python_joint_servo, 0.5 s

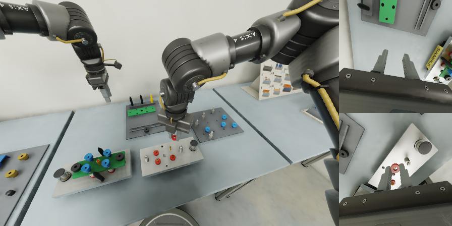R joints 121 3 -99 116 -69 24 47, 394 -12 984, 0 0 -100, -38 -92 0, 19. L joints 132 26 -134 87 -70 39 -109, 569 300 1043, 0 0 -100, -96 -29 0, 36. Torso joints 651. Base. Head 1 43. Camera 132 2 1352, 73 1 -68, 2 -100 0
right.servo_j([2.106, 0.048, -1.734, 2.018, -1.213, 0.420, 0.821])
right.gripper.move(0.019)
left.servo_j([2.310, 0.448, -2.335, 1.527, -1.216, 0.673, -1.905])
left.gripper.move(0.036)
torso.move(0.651)
base.move(0.000, 0.000, 0.000)
head.move(0.020, 0.751)

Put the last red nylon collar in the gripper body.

right.servo_j([2.053, -0.012, -1.735, 2.040, -1.197, 0.353, 0.898])
right.gripper.move(0.000)
left.servo_j([2.311, 0.450, -2.335, 1.529, -1.216, 0.672, -1.904])
head.move(0.017, 0.750)
